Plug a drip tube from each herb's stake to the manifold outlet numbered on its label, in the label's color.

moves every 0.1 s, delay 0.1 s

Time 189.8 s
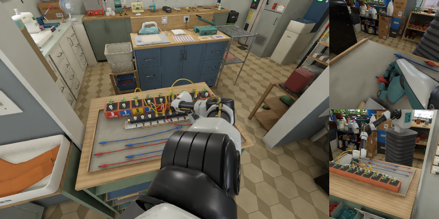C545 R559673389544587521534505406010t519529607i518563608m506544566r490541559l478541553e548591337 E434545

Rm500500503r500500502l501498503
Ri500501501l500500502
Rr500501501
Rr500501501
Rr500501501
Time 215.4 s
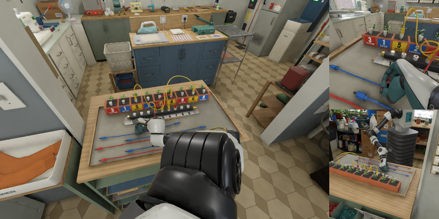C545 R454672374446584489479500598000t516537607i519551608m507544566r490542559l478541553e553610317 E434545

Rt500502499i500499499m500500498r500501499l500501499
Rt499499500i499501500r500500498
Rt499497500i499503500r500500498
Rt500494500i499505500m500500499l500500499
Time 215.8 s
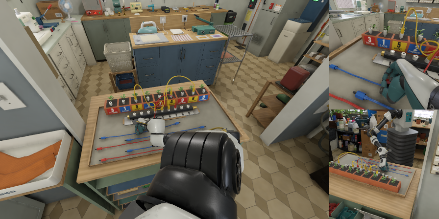C545 R455672374447584489479500598000t516537607i519552608m507544566r490542559l478541554e553610317 E434545

Rt500488500i498515500m500500502r500500502l501499502
Rt501493500i498516499m500498504l501498503
Rt501497499i499508499m500500506l500499502
Rt501501499m500500506r500500502l500500502
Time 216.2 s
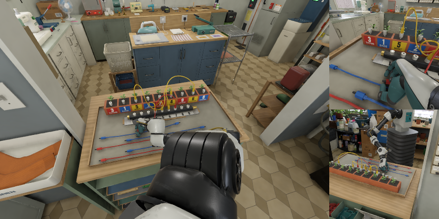C545 R455672374447584489479500598013t516527607i517567608m507543568r490542561l479539555e553610316 E434545

Ri500497500r500500502l500500502
hold
R499496499m499501501r500500502l500500502
R499493499r500500502
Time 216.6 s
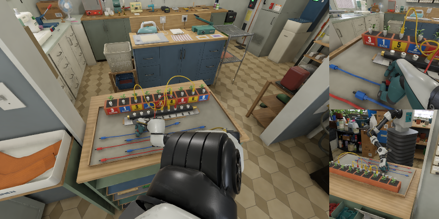C545 R455672374447584489479500598011t517528606i517565607m507543573r490542563l478539557e553610316 E434545

R499488499m500500501
R499484499r500499501l501500501
R499482500r500499501
R499482500
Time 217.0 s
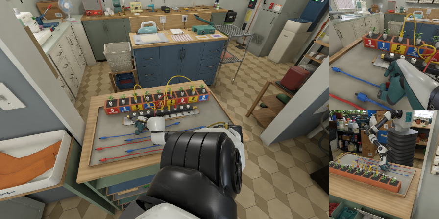C545 R455668374447584489479500598011t517528606i517565608m506543574r490541565l478540559e555606320 E434545

R498488499r500499501
hold
R499498499
hold
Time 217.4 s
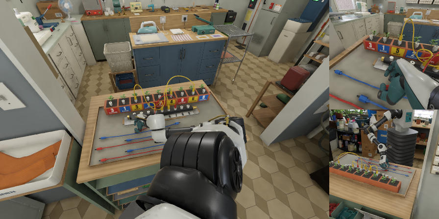C545 R454663374447584489479500598011t517528606i517565608m506543574r490540566l479539559e556601324 E434545

hold
hold
hold
hold
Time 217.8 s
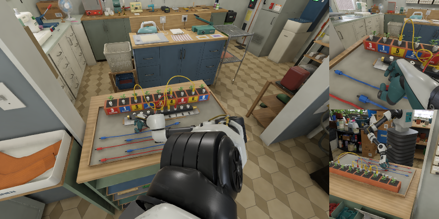C545 R454663374447584489479500598011t517528606i517565608m506543574r490540566l479539559e556601324 E434545

R499500500
hold
hold
hold
R495489498
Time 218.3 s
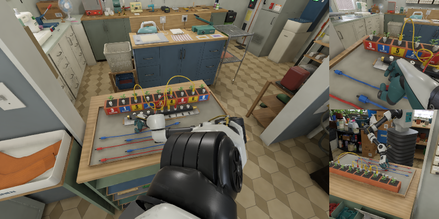C545 R454663374446584489479500598011t517528606i517565608m506543574r490540566l479539559e556601324 E434545

R491479497
R488472497
R487470497
R487472498
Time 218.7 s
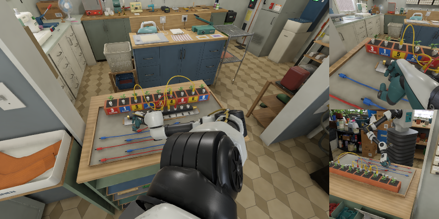C545 R452656374446584489479500598011t517528606i517565608m506543574r490540566l479539559e556595329 E434545

R489477498
R493486498
hold
hold
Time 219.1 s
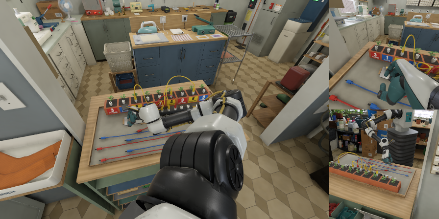C545 R448647373447584489479500598011t517528606i517565608m506543574r490540566l479539559e554582338 E434545

hold
B499501495
B496505481
B493509465
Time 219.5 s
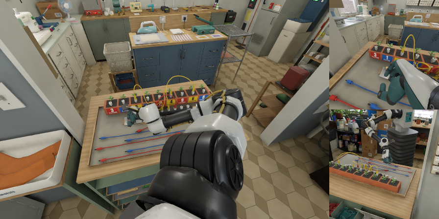C545 R448647373447584489479500598011t517528606i517565608m506543574r490540566l479539559e554582338 E434545

B491512455
B492511459
B494507472
hold
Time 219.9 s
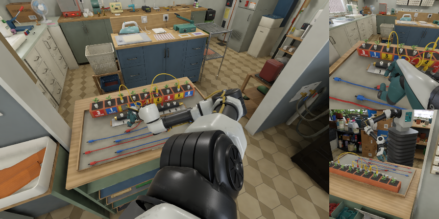C545 R448647372447584489479500598011t517528606i517565608m506543574r490540566l479539559e555582336 E434545

hold
hold
hold
hold
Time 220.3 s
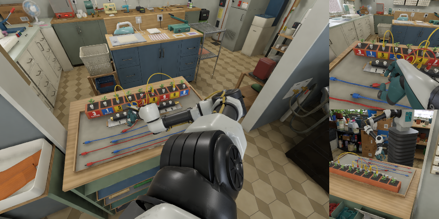C545 R448647373447584489479500598011t517528606i517565608m506543574r490540566l479539559e553582338 E434545

hold
hold
hold
hold
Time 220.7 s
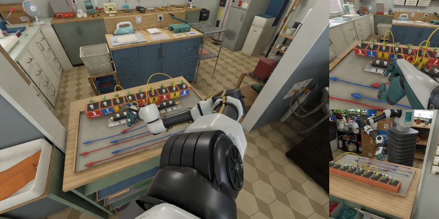C545 R447647373446584489479500598011t517528606i517565608m506543574r490540566l479539559e553582338 E434545

hold
R497502502500505500500
R494506503499510500500
R491508501498512500500
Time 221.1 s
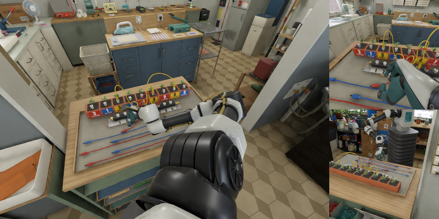C545 R448647373447584490480499598011t517528606i517565608m506543574r490540566l479539559e554588335 E434545

R491509501498509499500
R491512502499497499500
R491516504499485499500
R492517505499478499500
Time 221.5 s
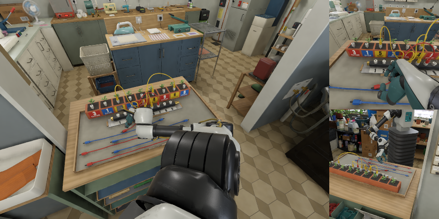C545 R444651375446584494493503600011t517528606i517565608m506543574r490540566l479539559e548607324 E434545

R493515504499476500500
R494515503499476500500
R494514503500478499500
R494515503500480499500
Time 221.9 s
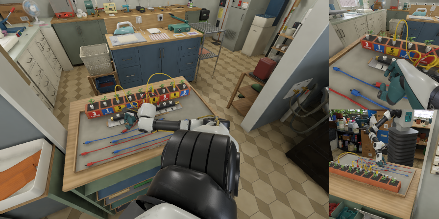C545 R441659376451584475461505592011t517528606i517565608m506543574r490540566l479539559e545606327 E434545

R494514502500483500500
R495508500500489500500
R498502499
hold
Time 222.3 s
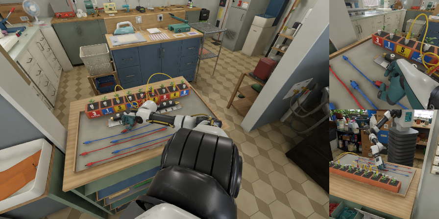C545 R439666377460584462437505577011t517528606i517565608m506543574r490540566l479539559e538607329 E434545

R500498498500500500500
hold
R500499499
R498503495502500498500
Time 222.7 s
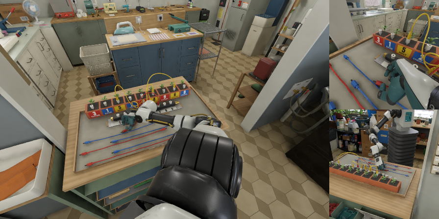C545 R439666377461584462436505577011t517528606i517565608m506543574r490540566l479539559e538608329 E434545

R497508489503500496500
R497510489503500496500
R498510493502500497500
R499509497
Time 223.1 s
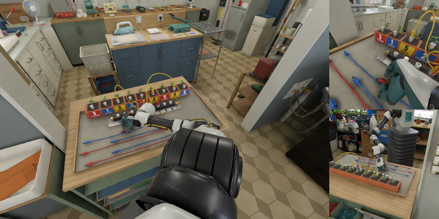C545 R439670374465586465436505577011t517528606i517565608m506543574r490540566l479539559e536612326 E434545

R500507499
R499503499501500500500
R499500499
hold
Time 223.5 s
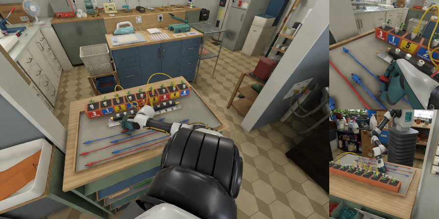C545 R438673373465587465436505577011t517528606i517565608m506543574r490540566l479539559e535614324 E434545

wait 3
R500498499
hold
R500498499
hold
hold
Rt501504500i501496500
Rt501505500i501495500
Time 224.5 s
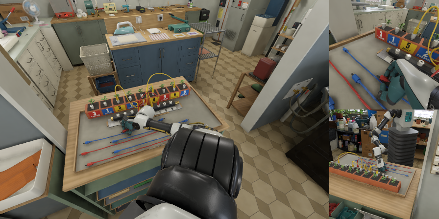C545 R438673374465587466436505577011t517528606i517565608m506543574r490540566l479539559e535614324 E434545

hold
Ri500495500
Rt500502500i500495500
Ri499500500
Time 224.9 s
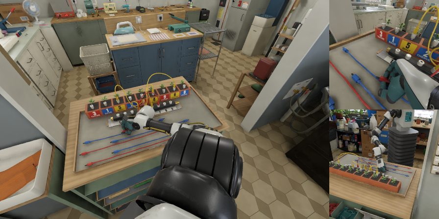C545 R438673373465587466436505577004t518533606i518560608m506543574r490540566l479539559e535614324 E434545

Rt500505497i501494497m500500499r500500499l500500499
Rt501515492i503485491m500500497r500500497l500500497
Rt503521486i505478485
R500496499t503520488m500500497r500500497
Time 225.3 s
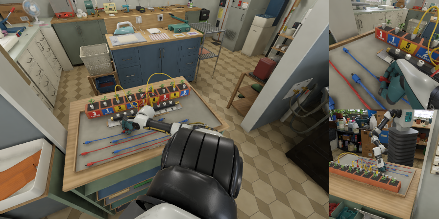C545 R438673374465587466436505577001t518535605i519558608m507543573r490540565l479539558e535614324 E434545

R500492499t503521488m500500497r500500497l501501498
R499489499m500500497l501501498
R499488498m500500497r500500497l501501498
R500487499m500500497r500500497l500500498
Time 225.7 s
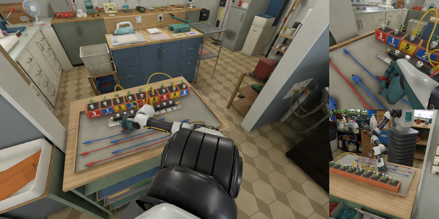C545 R439671373465587466437505577000t518536605i518557608m507543570r490540561l479540556e536613325 E434545

R500487499
R500487499i505479485m500500497r500501498l500500498
R499488499
R499492499
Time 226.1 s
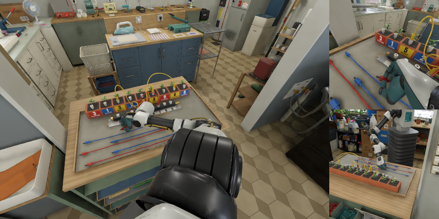C545 R439666373465587466437505577000t518536605i518558608m507543566r490540559l479540553e538609327 E434545

Rt502520487m500501498r499501499l500501499
hold
hold
Rm500501499r500501499
hold
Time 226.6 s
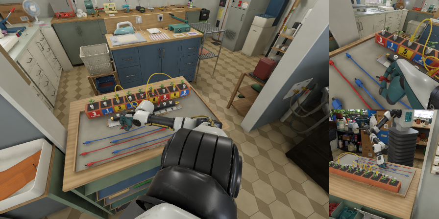C545 R438664373465587466436505577000t518536605i518558608m507545563r490541557l478542551e539608328 E434545

R500500498
R501504498500498500500
R501507498500494500500
R501508498500486500500
R501508498500481499500
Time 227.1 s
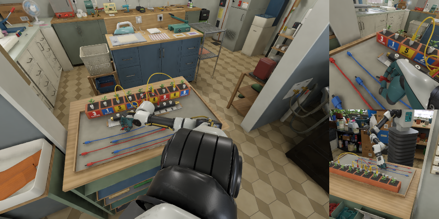C545 R439666373467587464433505574000t518536605i518558608m507545562r490542556l478542551e538609328 E434545

R500506499500479500500
R499506499500481500500
R499506499500488500500
R499505498500494500500
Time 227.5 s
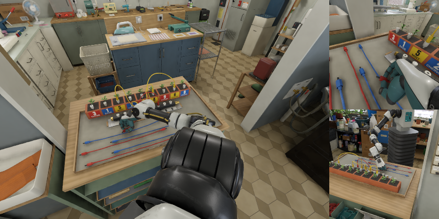C545 R440670372479587456415506552000t518536605i518558608m507545562r490542556l478542551e531608331 E434545

hold
hold
hold
hold
